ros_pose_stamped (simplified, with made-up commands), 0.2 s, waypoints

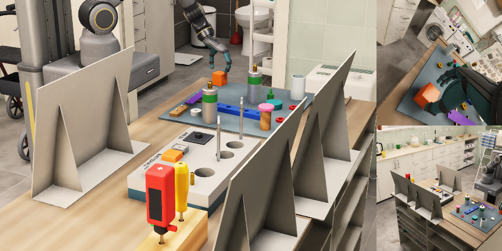R 327 351 71, 0 0 -100, 98 -20 0, 52, tips 13 7 105, 18 72 106, 4 72 105. Base. Camera 1144 -1468 689, -43 82 -39, 89 46 -1
pose: {position: {x: 0.3268, y: 0.3510, z: 0.0708}, orientation: {x: -0.774, y: -0.633, z: 0.002, w: 0.001}}
gripper: {position: 0.0519}
thumb: {thumb_x: 0.0127, thumb_y: 0.0071, thumb_z: 0.1045}
index: {index_x: 0.0177, index_y: 0.0716, index_z: 0.1056}
middle: {middle_x: 0.0036, middle_y: 0.0715, middle_z: 0.1053}
base: {forward: 0.0000, left: 0.0000, turn_left: 0.000}

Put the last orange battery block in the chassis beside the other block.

pose: {position: {x: 0.3278, y: 0.3505, z: 0.0663}, orientation: {x: -0.774, y: -0.633, z: 0.002, w: 0.001}}
gripper: {position: 0.0520}
thumb: {thumb_x: 0.0128, thumb_y: 0.0066, thumb_z: 0.1045}
index: {index_x: 0.0177, index_y: 0.0718, index_z: 0.1055}
middle: {middle_x: 0.0038, middle_y: 0.0719, middle_z: 0.1054}
base: {forward: 0.0001, left: 0.0001, turn_left: 0.000}
